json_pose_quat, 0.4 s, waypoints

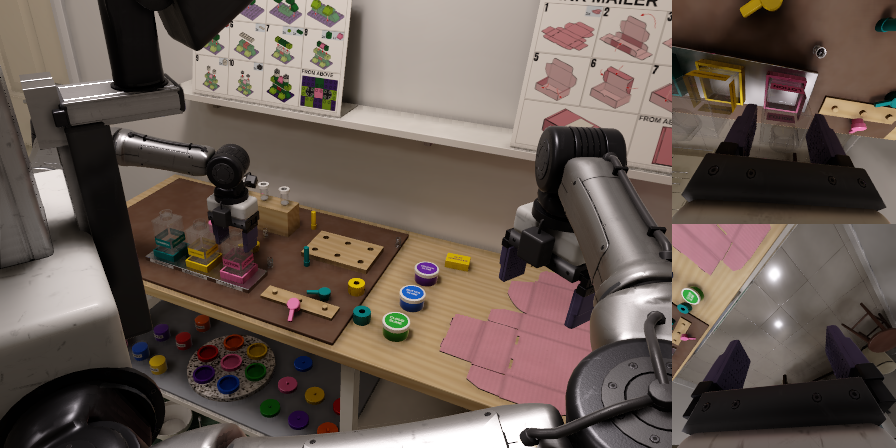R 560 -187 326, 0 0 -100, 0 -100 0, 94. L 379 439 113, 0 0 -100, 56 -83 0, 62. Base. Camera 70 -513 728, 44 74 -51, 87 -50 1
{"right": {"position": [0.560, -0.187, 0.326], "rotation": [0.000, 1.000, 0.000, 0.000], "gripper": 0.094}, "left": {"position": [0.379, 0.439, 0.113], "rotation": [0.001, 0.957, 0.291, 0.001], "gripper": 0.062}, "base": [0.000, 0.000, 0.000]}

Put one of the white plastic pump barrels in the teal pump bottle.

{"right": {"position": [0.560, -0.187, 0.327]}, "left": {"position": [0.402, 0.484, 0.163], "rotation": [-0.001, 0.955, 0.296, 0.011], "gripper": 0.058}}
